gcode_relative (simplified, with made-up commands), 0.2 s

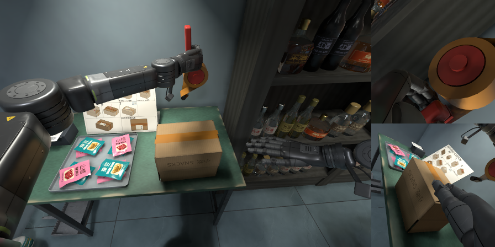R 359 -271 1007, 9 27 -96, 47 84 28, 30, tips 56 104 75, 27 144 97, 4 154 102, -17 145 98, -40 123 85. L 735 13 1213, 99 16 -3, -15 98 8, 16, tips 15 -30 124, 22 -61 125, 4 -60 125, -13 -57 120, -27 -57 109. Base. Head 2 43. Camera 77 1 1466, 72 3 -69, 4 -100 0

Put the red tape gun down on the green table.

T1 G91 G1 X-0.4 Y0.2 Z0.2 A0.0 B0.0 C0.0 S29.5
T2 G91 G1 X-8.5 Y18.9 Z0.1 A-0.2 B0.1 C1.2 S0.7
T2 M100 (ring) 0.8 -1.6 0.2
M100 (base) 7.0 -3.5 -1.1
